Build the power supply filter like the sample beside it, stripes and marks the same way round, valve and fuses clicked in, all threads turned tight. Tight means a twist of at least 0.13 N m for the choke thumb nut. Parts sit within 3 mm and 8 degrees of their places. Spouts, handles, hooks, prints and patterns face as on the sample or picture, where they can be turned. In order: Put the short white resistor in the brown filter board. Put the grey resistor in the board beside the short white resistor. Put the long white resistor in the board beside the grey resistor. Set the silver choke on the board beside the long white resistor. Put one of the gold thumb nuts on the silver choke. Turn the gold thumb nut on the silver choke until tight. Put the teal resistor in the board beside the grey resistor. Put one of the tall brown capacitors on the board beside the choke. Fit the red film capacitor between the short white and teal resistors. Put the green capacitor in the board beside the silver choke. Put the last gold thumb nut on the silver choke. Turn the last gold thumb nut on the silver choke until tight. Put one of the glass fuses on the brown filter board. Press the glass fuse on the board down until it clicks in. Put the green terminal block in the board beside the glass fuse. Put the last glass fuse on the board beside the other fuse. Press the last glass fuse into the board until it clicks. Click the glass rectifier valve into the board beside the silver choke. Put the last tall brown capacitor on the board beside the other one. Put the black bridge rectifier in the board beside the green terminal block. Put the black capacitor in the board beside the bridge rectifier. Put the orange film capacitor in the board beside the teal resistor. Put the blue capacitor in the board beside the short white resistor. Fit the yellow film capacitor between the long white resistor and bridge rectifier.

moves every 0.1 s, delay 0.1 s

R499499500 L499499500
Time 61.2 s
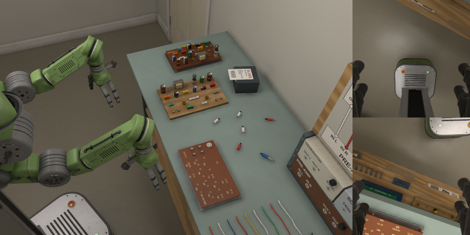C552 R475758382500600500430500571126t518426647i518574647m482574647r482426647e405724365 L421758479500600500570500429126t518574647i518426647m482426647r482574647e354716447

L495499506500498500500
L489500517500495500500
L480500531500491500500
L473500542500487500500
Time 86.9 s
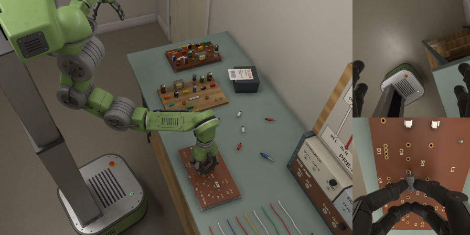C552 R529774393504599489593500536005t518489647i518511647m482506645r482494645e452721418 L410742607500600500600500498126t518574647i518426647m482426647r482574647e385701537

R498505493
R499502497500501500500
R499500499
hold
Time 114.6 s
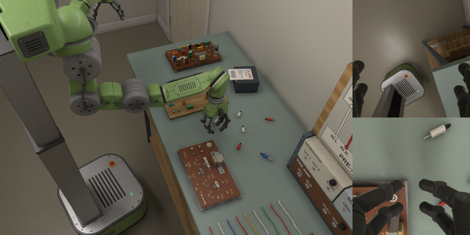C552 R542769443505599488594499534022t518481646i518519646m482519646r482480645e464711432 L410742607500600500600500498126t518574647i518426647m482426647r482574647e385701537

R496507558502500501500
R497507558503500501500
R497507557
R497507556502499500500
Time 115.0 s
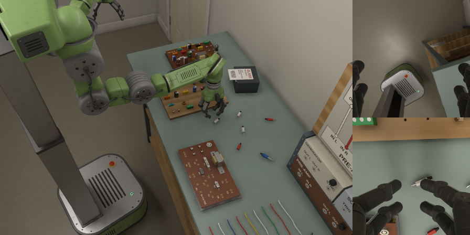C552 R541773468504599490594500535025t518479647i518521647m482521646r482479647e469709441 L410742607500600500600500498126t518574647i518426647m482426647r482574647e385701537

R496507553502499500500
R497507540
R498507527
R499506515
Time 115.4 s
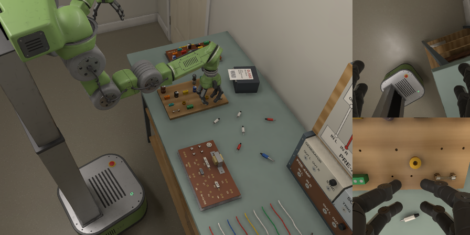C552 R540776489503600491594500535025t518479647i518521647m482521646r482479647e473706452 L410742607500600500600500498126t518574647i518426647m482426647r482574647e385701536

R499503508501500500500
hold
hold
hold
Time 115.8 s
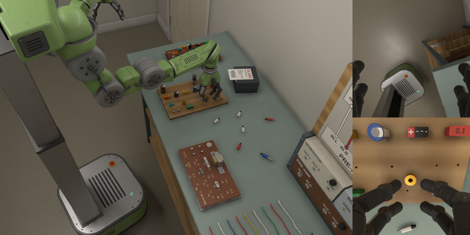C552 R539778494503600492594500535025t518479647i518521647m482521646r482479647e475705454 L410742607500600500600500498126t518574647i518426647m482426647r482574647e385701536

hold
hold
R500500498
hold
hold
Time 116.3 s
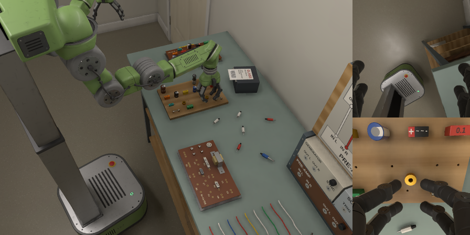C552 R539778493503600492594500535025t518479647i518521647m482521646r482479647e475706454 L410742607500600500600500498126t518574647i518426647m482426647r482574647e385701536

hold
R499504499
R499510499
R499511499
R499508499
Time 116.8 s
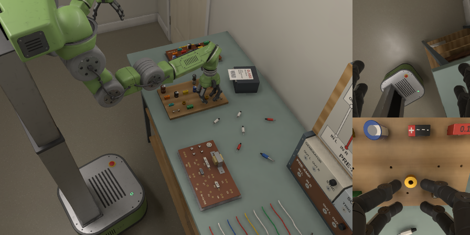C552 R539781493503600492594500535025t518479647i518521647m482521646r482479647e475706454 L410742607500600500600500498126t518574647i518426647m482426647r482574647e385701536

R499504499
hold
hold
Rt500503500i500497500m500498500r500503500
Rt500505500i500495500m500495500r500506500
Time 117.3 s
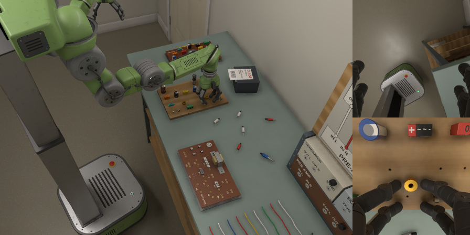C552 R539782493503600492594500535025t518479647i518521647m482521646r482479647e475707454 L410742607500600500600500498126t518574647i518426647m482426647r482574647e385701536

Rt500505500i500495500
Rt500505500i500495500m500495500r500506500
Rt500505500i500495500m500495500r500506500
Rt500500499i500499500m500495500r500506500
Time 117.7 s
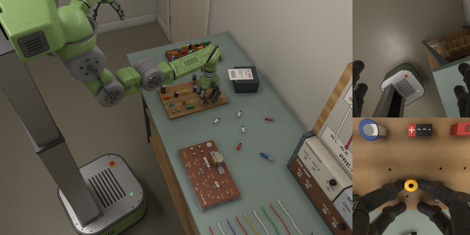C552 R539782493503600492594500535015t518485647i518516647m482515646r482486647e475707454 L410742607500600500600500498126t518574647i518426647m482426647r482574647e385701536

R499500498t500499499i500500499m500495500r500506499
Rm500495500r500506499
Rm500495500r500505500
Rm500495500r500504500
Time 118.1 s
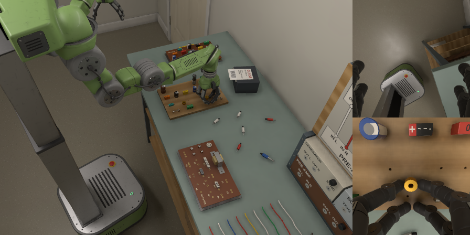C552 R539782493503600492594500535016t518484646i518516646m482509647r482493646e475707454 L410742607500600500600500498126t518574647i518426647m482426647r482574647e385701536

Rt500501500i500498499m500498499r500501499
Rt500505499i500493498m500493497r500506497
Rt500508497i500488496m500489494r500511494
Rt500509497i500487496m500488494r500513494
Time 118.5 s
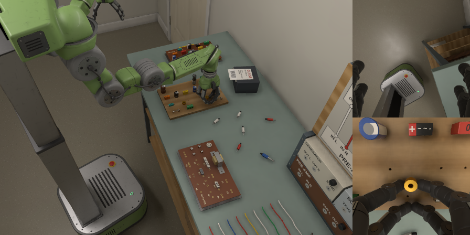C552 R539782493503600492594500535014t518485646i518515646m482507646r482494646e475707454 L410742607500600500600500498126t518574647i518426647m482426647r482574647e385701536

Rm500488494
hold
Ri500488495
hold
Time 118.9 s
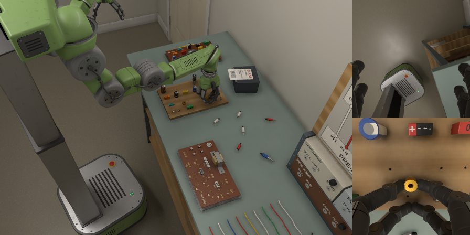C552 R539782493503600492594500535012t518486646i518514646m482506646r482495646e475707454 L410742607500600500600500498126t518574647i518426647m482426647r482574647e385701536

hold
R500489499
R500479495501499500500
R502475478501497500500
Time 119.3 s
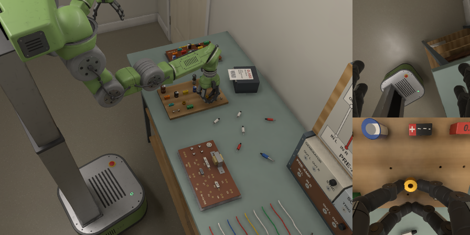C552 R540780493503600492593500536012t518486646i518514646m482506646r482495646e475707454 L410742607500600500600500498126t518574647i518426647m482426647r482574647e385701536

R503480459500494500500
R505484448500493500500
R505488445500492501500
R506491444500492501500
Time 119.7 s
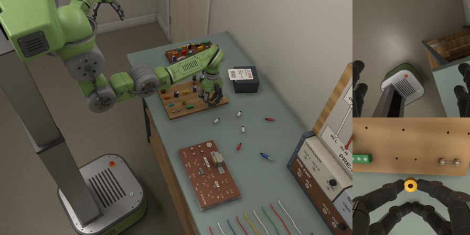C552 R541772477504600493590499543012t518486646i518514646m482506646r482495646e471707446 L410742607500600500600500498126t518574647i518426647m482426647r482574647e385701536

R506493444499492500500
R506493444499492500500
R505492445499492500500
R505492445499493500500
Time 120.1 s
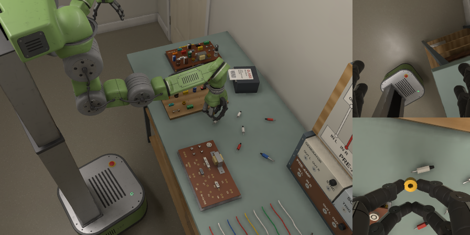C552 R544769455504600494585499553012t518486646i518514646m482506646r482495646e468708436 L410742607500600500600500498126t518574647i518426647m482426647r482574647e385701537

R505492445499493500500
R505492444500492500500
R505492444500492500500
R505492445499492500500
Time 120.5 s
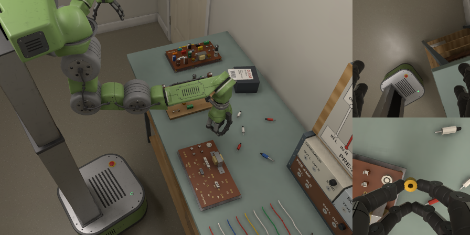C552 R546766432505600495578499562012t518486646i518514646m482506646r482495646e466709428 L410742607500600500600500498126t518574647i518426647m482426647r482574647e385701537

R506492445499492500500
R505493445499492500500
R505495446499492500500
R504499450499493500500
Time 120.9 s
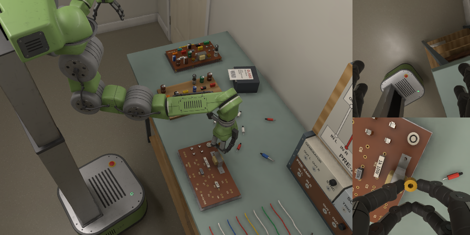C552 R549763410506600495570500571012t518486646i518514646m482506646r482495646e468709420 L410742607500600500600500498126t518574647i518426647m482426647r482574647e385701537

R504505456500494500500
R502511469500496500500
R501514482499498499500
R500512492499499499500
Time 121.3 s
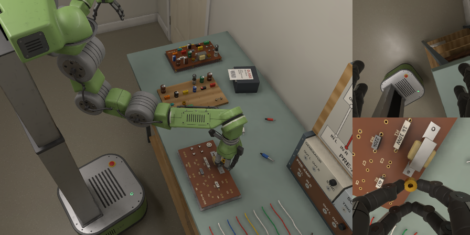C552 R551766394505600496565500576012t518486646i518514646m482506646r482495646e472709414 L410742606500600500600500498126t518574647i518426647m482426647r482574647e385701537

R500507497
R499503499
hold
hold
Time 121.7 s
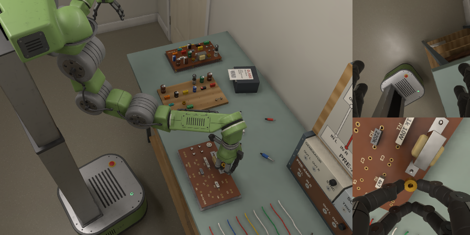C552 R551769392506600495564500577012t518486646i518514646m482506646r482495646e472711413 L410742607500600500600500498126t518574647i518426647m482426647r482574647e385701537

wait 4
R499498501
hold
hold
hold
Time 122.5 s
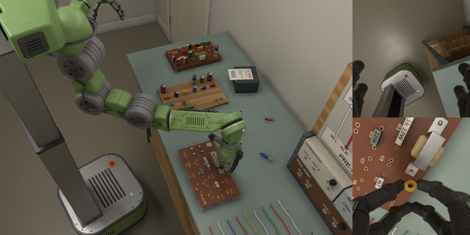C552 R551769393506600495564500577012t518486646i518514646m482506646r482495646e472711413 L410742607500600500600500498126t518574647i518426647m482426647r482574647e385701537

R499508501
R499517501
R499520501
R499516500500499500500
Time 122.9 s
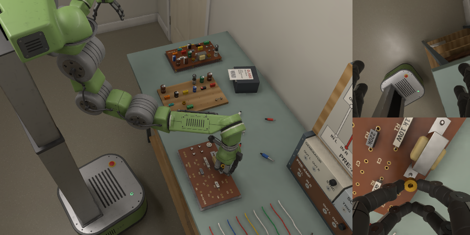C552 R551774393506600495564500577012t518486646i518514646m482506646r482495646e472712413 L410742607500600500600500498126t518574647i518426647m482426647r482574647e385701537

R499513500
R499510499
hold
R499501500
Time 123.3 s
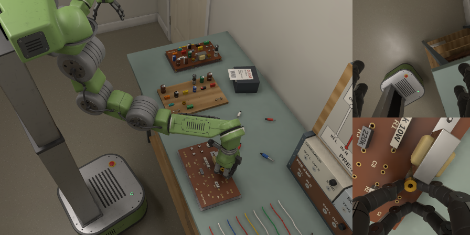C552 R551779393506600495564500577012t519486646i518513646m482506646r482495646e472714413 L410742607500600500600500498126t518574647i518426647m482426647r482574647e385701537

hold
hold
R499500500500499500500t500507497i500492497m500491496r500509496
R498499500t500502499i500497499m500497499r500503499
R498499499500506500500t500499500i500501500m500501500r500499500
